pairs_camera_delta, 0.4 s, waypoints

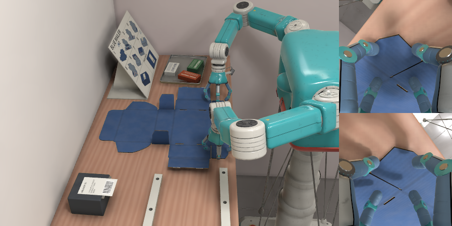R 213 -64 1823, 2 93 36, -10 36 -93, 60, tips 0 -36 123, 37 0 123, 0 37 123, -37 0 123. L 184 134 1546, 6 65 76, -7 76 -64, 60, tips 0 36 123, 37 0 123, 0 -37 123, -37 0 123. Base. Camera 1928, -4 -82 -58

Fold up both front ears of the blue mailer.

R: position x=+0 y=+8 z=+6 rotation rx=+0.0 ry=-0.1 rz=-0.1 grip=+1 thumb thumb_x=+0 thumb_y=+0 thumb_z=+0 index index_x=+0 index_y=+0 index_z=+0 middle middle_x=+0 middle_y=+0 middle_z=+0 ring ring_x=+1 ring_y=+0 ring_z=+0 | L: position x=+0 y=+8 z=+6 rotation rx=+0.0 ry=+0.1 rz=+0.0 grip=+1 thumb thumb_x=+0 thumb_y=+0 thumb_z=+0 index index_x=+0 index_y=+0 index_z=-1 middle middle_x=+0 middle_y=+0 middle_z=-1 ring ring_x=+0 ring_y=+0 ring_z=-1 | base forward=+0 left=+0 turn_left=+0.0
